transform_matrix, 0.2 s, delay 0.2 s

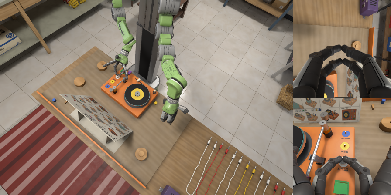R 436 83 120, 76 14 -63, 11 -99 -8, 126, tips 18 -98 131, 18 104 128, -18 7 145, -18 -7 146. L 544 587 274, 32 27 -91, 94 -4 33, 0, tips 19 5 146, 18 -8 146, -18 -5 146, -18 8 146. Base. Camera 873 589 1114, -39 -19 -90, -61 78 10
right matrix: 0.639 0.114 0.761 0.436 0.013 -0.990 0.138 0.083 0.769 -0.079 -0.634 0.120; gripper: 0.126; thumb: 0.018 -0.098 0.131; index: 0.018 0.104 0.128; middle: -0.018 0.007 0.145; ring: -0.018 -0.007 0.146
left matrix: -0.050 0.945 0.324 0.544 0.963 -0.041 0.267 0.587 0.265 0.325 -0.908 0.274; gripper: 0.000; thumb: 0.019 0.005 0.146; index: 0.018 -0.008 0.146; middle: -0.018 -0.005 0.146; ring: -0.018 0.008 0.146
base: 0.000 0.000 0.000

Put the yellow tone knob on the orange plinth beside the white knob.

right matrix: 0.634 0.106 0.766 0.455 0.015 -0.992 0.125 0.072 0.773 -0.068 -0.631 0.151; index: 0.018 0.104 0.127; middle: -0.018 0.005 0.145; ring: -0.018 -0.005 0.145
left matrix: -0.007 0.964 0.266 0.517 0.974 -0.054 0.221 0.564 0.227 0.261 -0.938 0.240; gripper: 0.032; thumb: 0.019 0.025 0.146; index: 0.018 -0.025 0.147; middle: -0.018 -0.027 0.147; ring: -0.018 0.027 0.147
